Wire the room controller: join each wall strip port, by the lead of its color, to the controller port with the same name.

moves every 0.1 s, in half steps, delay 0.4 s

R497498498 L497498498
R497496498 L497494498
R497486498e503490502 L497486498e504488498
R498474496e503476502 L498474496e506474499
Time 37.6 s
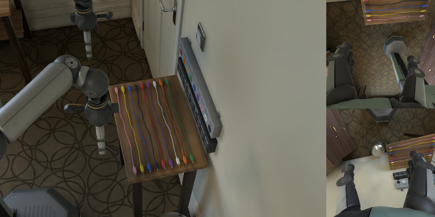C554 R453759419500600501490499600126t500425645i523574647m500574647r477574647e400686360 L431770525501600500510500400126t500576645i523426647m500426647r477426647e356695535

R498464496e503464502 L498462496e506464499
R497454498e501458506 L497454498e505458496
R497446498e496456509 L497444498e503452492
R497450498e498458506 L497448498e505454494
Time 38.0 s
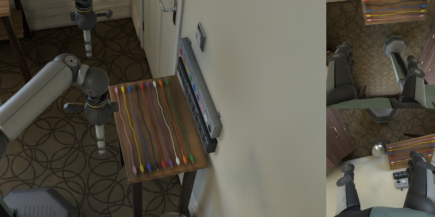C554 R453757419500600501490499600126t500425645i523574647m500574647r477574647e400685360 L431768525501600500510500400126t500576645i523426647m500426647r477426647e356694535

R497458498e502462504 L498458496e506460499
R500460497e503462502 L500460497e506460499
R500458497e502460504 L498458499e506460499
R498456496e502460504 L497456498e504458498
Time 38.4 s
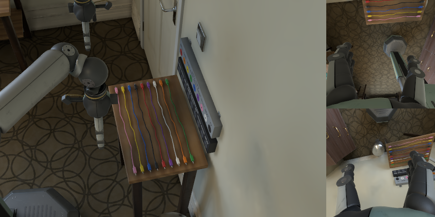C554 R453747419500600501490499600126t500425645i523574647m500574647r477574647e399676360 L431757524501600500510500400126t500576645i523426647m500426647r477426647e355685534

R495460496e504462501 L497460498e504460501
R495462496e504462501 L497460498e504460501
R497460498e503460502 L498458496e506460499
R500458497e502460504 L498456496e506458499
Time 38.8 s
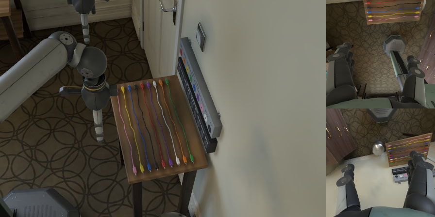C554 R454738419500600501490499600126t500425645i523574647m500574647r477574647e399667361 L431748525501600500510500400126t500576645i523426647m500426647r477426647e356675534

R500456497e502458504 L498456496e506458499
R497456498e502460504 L497456498e504458498
R495460496e503462502 L497458498e504460498
R495460496e503462502 L497458498e506460499
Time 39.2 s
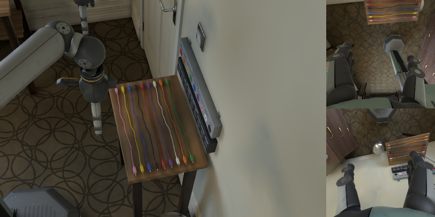C554 R453729419500600501490499600126t500425645i523574647m500574647r477574647e399658360 L431739524501600500510500400126t500576645i523426647m500426647r477426647e356667534

R498466496e506464499 L498466496e508464503
R498478496e508472499 L498478496e506472505
R497490498e507486500 Le505486504
L497496498
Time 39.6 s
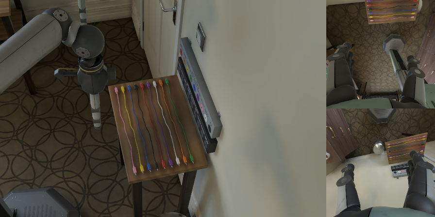C554 R453720419500600501490499600126t500425645i523574647m500574647r477574647e399649360 L431730525501600500510500400126t500576645i523426647m500426647r477426647e355657534

hold
hold
hold
Li500499500r500499500
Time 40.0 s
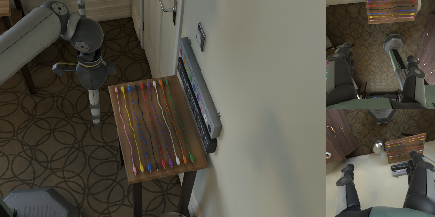C554 R453716419500600501490499600126t500425645i523574647m500574647r477574647e400643360 L431727524501600500510500400126t500576645i523426647m500426647r477426647e356652535

R498498496 Li500492496r500492496
Li500484492r500484492
Li500481489r500481489
Li500485491r500485491
Li500487491r500487491
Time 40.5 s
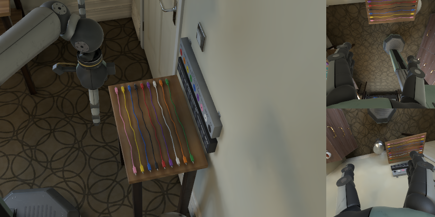C554 R453716419500600501490499600126t500425645i523574647m500574647r477574647e400643360 L431726525501600500510500400126t500576645i523426646m500426647r477426646e356652535

Li500490493r500490493
hold
hold
Ri500502499r500502499 Li500498498r500498498
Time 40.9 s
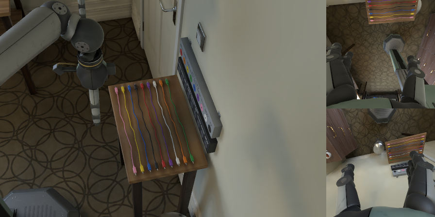C554 R454716419500600501490499600126t500425645i523574647m500574647r477574647e400643360 L431726525501600500510500400126t500576645i523407637m500426647r477407637e356652535

Ri500509496r500509496
Ri500514493r500514493
Ri500522487r500522487
hold
Ri500513491r500513491
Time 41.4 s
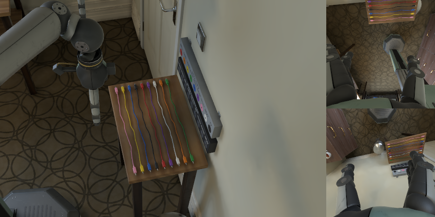C554 R453716419500600501490499600126t500425645i523574647m500574647r477574647e400643360 L431726525501600500510500400126t500576645i523399631m500426647r477399631e356652535

Ri500508493r500508493
hold
hold
Ri500502499r500502499
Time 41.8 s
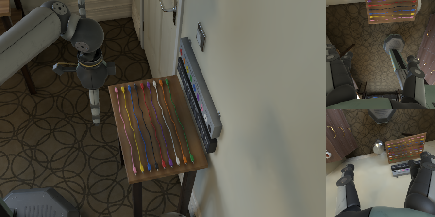C554 R453716419500600501490499600126t500425645i523594636m500574647r477594636e400643360 L431726525501600500510500400126t500576645i523399631m500426647r477399631e356652535

L498500499500498500500
L499502502501494498500
L499506504500490497500
L500510507500484497500
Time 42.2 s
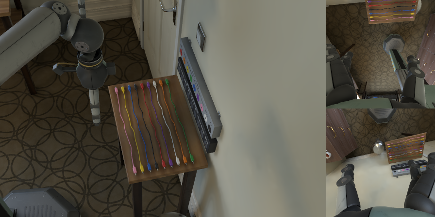C554 R453716419500600501490499600126t500424645i523602629m500574647r477602629e400643360 L431726525501600500510500400126t500576645i523399631m500426647r477399631e356652535

L499514512498480496500
L498516513498476496500
L501520516498472496500
L501524516496466495500
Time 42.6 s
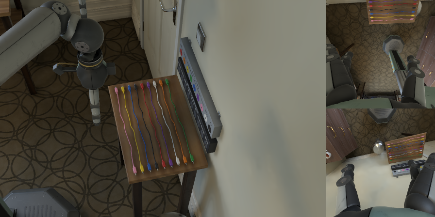C554 R454716418500600501490499600126t500424645i523603629m500574647r477603629e400643360 L432727525502600500514499401126t500576645i523399631m500426647r477399631e355652536

L501528518495462494500
L503532520495458494500
L503536520495454494500
L501540518492452494500
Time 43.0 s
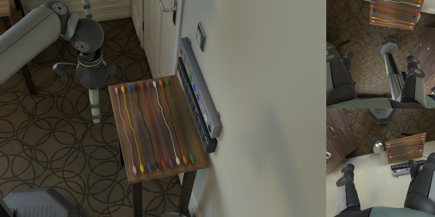C554 R453716419500600501490499600126t500424645i523603629m500574647r477603629e400643360 L432731529504600498532497405126t500576645i523399631m500426647r477399631e354656540

L501542518490448493500e494554538
L502544517490444493500e494558538
L503550515489440494500
L503554512486440495500
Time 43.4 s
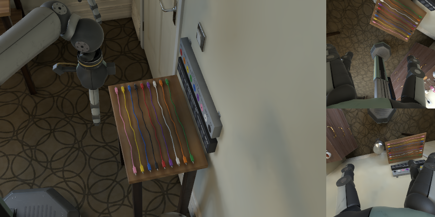C554 R453716419500600501490499600126t500424645i523603629m500574647r477603629e400643360 L433739534510599496560491420126t500576645i523399631m500426647r477399631e352664547

L506556509485436493500
L508558506483434492500
L512562501482432491500
L514566495477430490500
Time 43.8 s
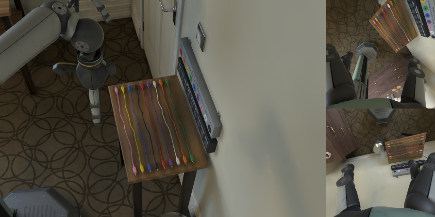C554 R453716419500600501490499600126t500424645i523603629m500574647r477603629e400643360 L435749538516598493586482453126t500576645i523399631m500426647r477399631e350676556

L520568487474430488500
L527570478472430484500
L534572468466428482500
L542566454461428478500
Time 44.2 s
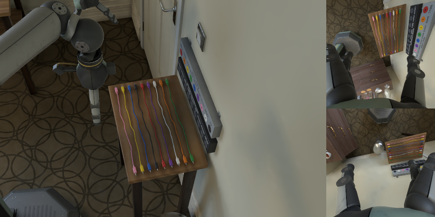C554 R453716419500600501490499600126t500424645i523603629m500574647r477603629e400643360 L437763540526596490597474503126t500576645i523399631m500426647r477399631e347691562

L545558444458428476500e484610498
L547546438454428475500e491616488
L547536435452428474500e492618481
L542528442454432475500e493612472
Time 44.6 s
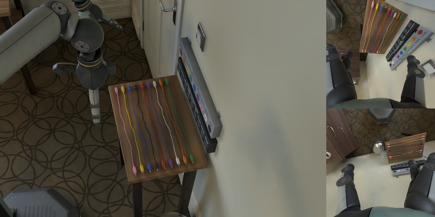C554 R453716419500600501490499600126t500424645i523603629m500574647r477603629e400643360 L444779536542590487577472558126t500576645i523399631m500426647r477399631e343713566

L532524451457436477500e494608465
L524522465465440481500e497598460
L515526477474444485500e500594454
L508526486482450491500e504586452
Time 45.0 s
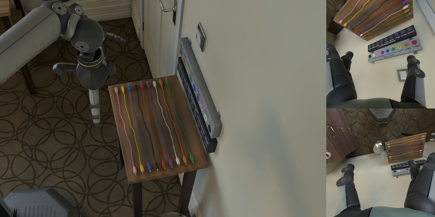C554 R453716419500600501490499600126t500424645i523603629m500574647r477603629e400643359 L456790524565575488530490595126t500576645i523399631m500426647r477399631e341737564

L500530493488454496500e505578451
L496534499496458499500e505572451
L488540503501464506500e504566448
L482542504502468511500e507560448
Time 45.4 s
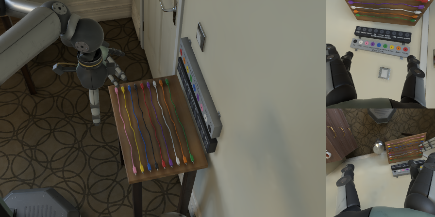C554 R453716419500600501490499600126t500424645i523603629m500574647r477603629e400643360 L462796517577563502484516597126t500576645i523399631m500426647r477399631e341759556

L479544501503472515500e509552449
L477546497504476518500e509546452
L475544493503480520500e510538454
L473542489503484520500e511532458
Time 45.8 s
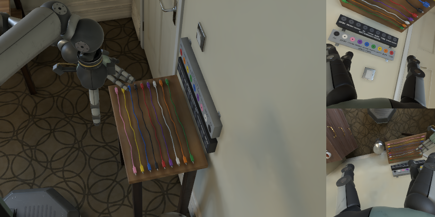C554 R453716419500600501490499600126t500424645i523603629m500574647r477603629e400643360 L461804517573564523454521586126t500576645i523399631m500426647r477399631e341775545

L472538487503486520500e509528464
L475532486501490518500e508524466
L478524486499492517500e506520469
L484518488499494512500e507514478
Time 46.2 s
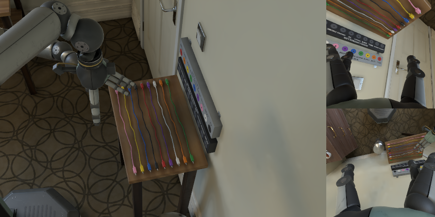C554 R453716419500600501490499600126t500424645i523603629m500574647r477603629e400643360 L456815518558573536437513577126t500576645i523399631m500426647r477399631e342786534

L487514490500496507500e505510484
L492506494501498506500e504506491
L495500496500500503500
hold
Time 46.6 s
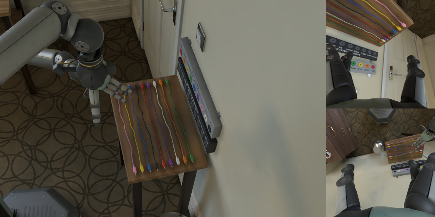C554 R453716419500600501490499600126t500424645i523603629m500574647r477603629e400643360 L451823515544580541430503571126t500576645i523399631m500426647r477399631e343791527

hold
hold
hold
hold
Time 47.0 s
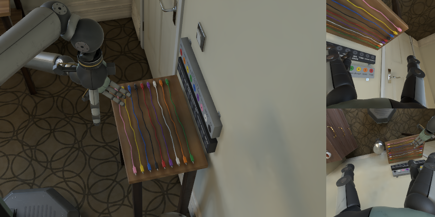C554 R453716419500600501490499600126t500424645i523603629m500574647r477603629e400643360 L449825514540582541428500570126t500576645i523399631m500426647r477399631e344792525

L496496495
hold
hold
L498498499
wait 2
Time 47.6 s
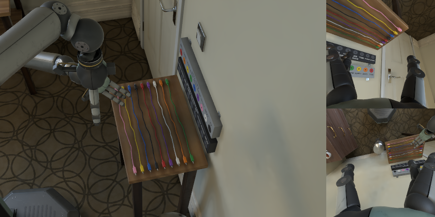C554 R453716419500600501490499600126t500424645i523603629m500574647r477603629e400643360 L449825514540582541429500570126t500576645i523399631m500426647r477399631e344792525

R498502499
R498506499502498501500
R499512502502496501500
R500518503502494501500
R500524503503494502500
R501528506506492502500
R501532508506490502500e537526485
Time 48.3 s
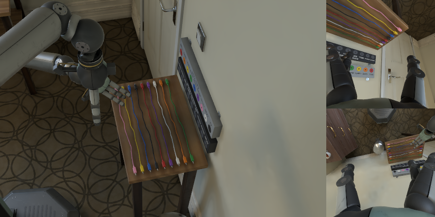C554 R454717419500600501490499599126t500424645i523603629m500574647r477603629e401644360 L449825514540582541429500570126t500576645i523399631m500426647r477399631e344792525

R501536508508490503500e541532486
R502542511509488504500e539534485
R500544513510488503500e541536483
R498548516510488503500e543542480
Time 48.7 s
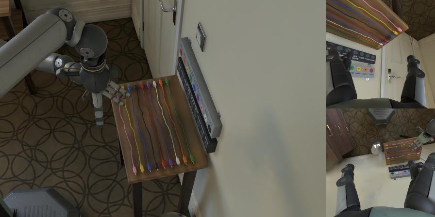C554 R454722421498600503485497599126t500424645i523603629m500574647r477603629e405646358 L449825514540582541429500570126t500576645i523399631m500426647r477399631e344792525

R497550518513488502500e544546478
R497554520515486504500e545552477
R496554522518488503500e545558474
R495554524519490502500e543564470
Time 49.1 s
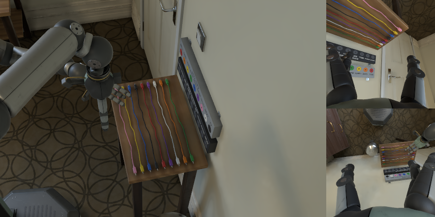C554 R455731424495599509476490597126t500424645i523603629m500574647r477603629e413653354 L449825514540582541429500570126t500576645i523399631m500426647r477399631e344792525

R495552524522490501500e541568469
R493552522522492501500e540576467
R493550522523494500500e535580467
R493550522524496501500e531584463
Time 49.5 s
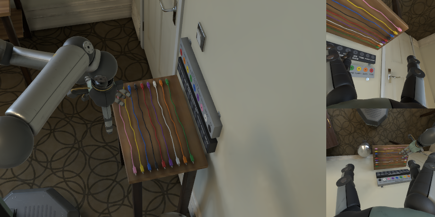C554 R455743429491598519468479592126t500424645i523603629m500574647r477603629e423664349 L449825514540582541429500570126t500576645i523399631m500426647r477399631e344792525

R493548522526498499500e525586461
R495546519527502498500e519590459
R501542516527506498500e513594457
R502540511525508497500e506596456
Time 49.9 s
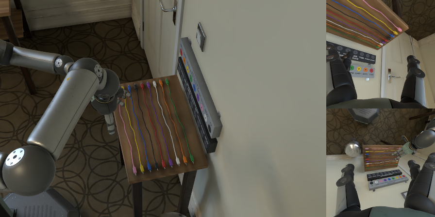C554 R454755435489594533463465586126t500424645i523603629m500574647r477603629e431680342 L449825514540582541429500570126t500576645i523399631m500426647r477399631e344792525

R504540505524512498500e497592458
R508538499522516497500e491596456
R512536491522518494500e481594453
R515536484519520495500e472588451
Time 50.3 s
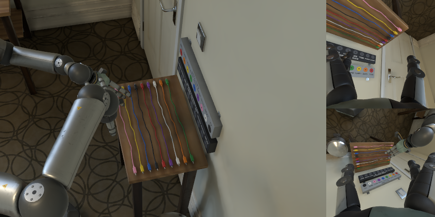C554 R454765440490585551463449578126t500424645i523603629m500574647r477603629e435699333 L449825514540582541429500570126t500576645i523399631m500426647r477399631e344792525

R518540476516524495500e467586455
R520538470515526494500e460582454
R521538463512526491500e456574456
R522536461508526489500e453566459
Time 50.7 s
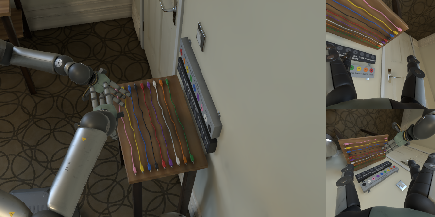C554 R457773440499576565470438572126t500424645i523603629m500574647r477603629e433720323 L449825514540582541429500570126t500576645i523399631m500426647r477399631e344792525

R526532462507528488500e453564469
R531526466505526484500e454564478
R535520471503526477500e458562486
R541512473499526474500e461562495
